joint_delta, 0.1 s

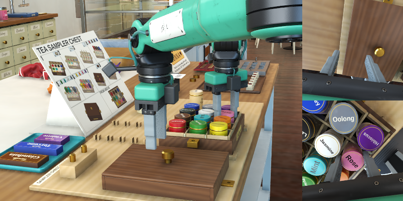R joints 99 20 -110 119 -91 71 -38, 427 -22 79, 0 -1 -100, -71 -71 0, 43. L joints 114 64 -121 116 95 -77 48, 509 348 132, 0 0 -100, -1 -100 0, 55. Torso joints 556. Base. Camera 231 1196 451, 31 -92 -26, -95 -31 -3

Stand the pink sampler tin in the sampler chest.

R499503501500498497499512 B500500500
